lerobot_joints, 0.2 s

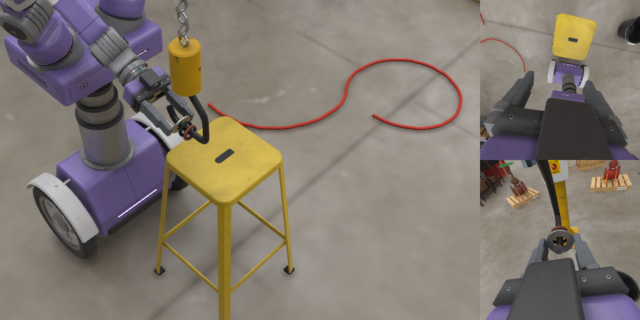R joints -17 24 -18 102 18 -16 -29, 664 -200 1122, 94 0 -34, 0 -100 0, 50. L joints -23 24 -14 61 -14 99 8, 470 188 1197, 0 0 -100, 0 -100 0, 94. Torso joints 179. Camera 1388 -785 2036, -45 49 -74, 72 69 2
{"right_j1.pos": -16.7, "right_j2.pos": 24.1, "right_j3.pos": -17.5, "right_j4.pos": 101.6, "right_j5.pos": 17.9, "right_j6.pos": -15.9, "right_j7.pos": -29.4, "right_grip.pos": 53, "left_j1.pos": -22.6, "left_j2.pos": 23.8, "left_j3.pos": -13.7, "left_j4.pos": 61.2, "left_j5.pos": -14.4, "left_j6.pos": 98.8, "left_j7.pos": 8.0, "left_grip.pos": 100, "t1.pos": 179.2}

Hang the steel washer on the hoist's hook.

{"right_j1.pos": -16.6, "right_j2.pos": 24.1, "right_j3.pos": -17.4, "right_j4.pos": 101.7, "right_j5.pos": 17.7, "right_j6.pos": -16.1, "right_j7.pos": -29.3, "right_grip.pos": 72, "left_j1.pos": -22.6, "left_j2.pos": 23.8, "left_j3.pos": -13.7, "left_j4.pos": 61.2, "left_j5.pos": -14.4, "left_j6.pos": 98.8, "left_j7.pos": 8.0, "left_grip.pos": 100, "t1.pos": 179.2}
